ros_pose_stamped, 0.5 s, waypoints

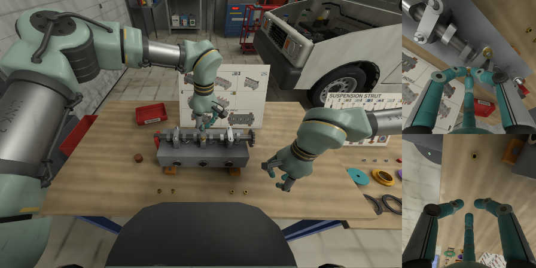R 326 -258 949, 0 1 -100, 96 -27 0, 24, tips 0 -20 147, 17 10 147, -17 10 146. L 507 -10 1015, 0 0 -100, -93 36 0, 8, tips 0 12 146, 11 -6 146, -10 -6 146. Base. Head 0 48. Camera 105 -2 1417, 67 0 -74, 0 -100 0
right_pose: {position: {x: 0.3264, y: -0.2579, z: 0.9493}, orientation: {x: -0.798, y: -0.602, z: -0.002, w: 0.003}}
right_gripper: {position: 0.0240}
right_thumb: {thumb_x: 0.0000, thumb_y: -0.0197, thumb_z: 0.1467}
right_index: {index_x: 0.0174, index_y: 0.0096, index_z: 0.1465}
right_middle: {middle_x: -0.0175, middle_y: 0.0105, middle_z: 0.1463}
left_pose: {position: {x: 0.5070, y: -0.0102, z: 1.0145}, orientation: {x: -0.566, y: 0.825, z: 0.001, w: 0.000}}
left_gripper: {position: 0.0081}
left_thumb: {thumb_x: 0.0000, thumb_y: 0.0119, thumb_z: 0.1464}
left_index: {index_x: 0.0109, index_y: -0.0060, index_z: 0.1457}
left_middle: {middle_x: -0.0102, middle_y: -0.0057, middle_z: 0.1463}
base: {forward: 0.0000, left: 0.0000, turn_left: 0.000}
head: {pan: -0.002, tilt: 0.836}

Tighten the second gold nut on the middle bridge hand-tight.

right_pose: {position: {x: 0.3265, y: -0.2579, z: 0.9493}, orientation: {x: -0.798, y: -0.602, z: -0.002, w: 0.003}}
right_gripper: {position: 0.0241}
right_thumb: {thumb_x: 0.0000, thumb_y: -0.0198, thumb_z: 0.1467}
right_index: {index_x: 0.0179, index_y: 0.0094, index_z: 0.1467}
right_middle: {middle_x: -0.0172, middle_y: 0.0108, middle_z: 0.1464}
left_pose: {position: {x: 0.5068, y: -0.0107, z: 1.0149}, orientation: {x: -0.768, y: 0.640, z: -0.002, w: -0.001}}
left_gripper: {position: 0.0163}
left_thumb: {thumb_x: 0.0000, thumb_y: 0.0167, thumb_z: 0.1469}
left_index: {index_x: 0.0147, index_y: -0.0086, index_z: 0.1463}
left_middle: {middle_x: -0.0147, middle_y: -0.0080, middle_z: 0.1467}
base: {forward: 0.0001, left: 0.0000, turn_left: 0.000}
head: {pan: -0.003, tilt: 0.834}
